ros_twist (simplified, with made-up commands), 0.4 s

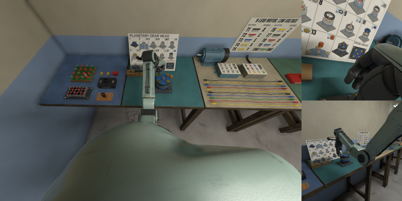R 685 -281 1004, 0 0 -100, 57 -82 0, 24, tips 19 34 149, 30 77 150, 8 77 150, -13 48 79. Base. Camera 95 -22 1652, 48 -17 -86, -33 -94 0

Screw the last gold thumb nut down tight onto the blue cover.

twist: {linear: {x: -0.095, y: -0.062, z: 0.000}, angular: {x: 0.00, y: 0.00, z: 0.00}}
gripper: {position: 0.024}
thumb: {thumb_x: -0.001, thumb_y: -0.004, thumb_z: 0.001}
index: {index_x: 0.000, index_y: 0.000, index_z: 0.000}
middle: {middle_x: 0.000, middle_y: 0.000, middle_z: 0.000}
ring: {ring_x: 0.000, ring_y: 0.000, ring_z: 0.000}
cmd_vel: {linear: {x: 0.001, y: 0.000}, angular: {z: 0.003}}
